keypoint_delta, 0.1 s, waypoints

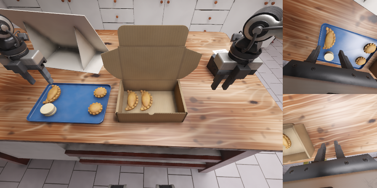R 275 344 309, 0 100 0, 100 0 0, 28. L -387 366 357, 0 100 0, 100 0 1, 60. Base. Head 0 52. Camera 472, 0 78 62, 100 0 0

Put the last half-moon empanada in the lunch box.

R500500500500500500500500499 L500544505 B500500500 E500499
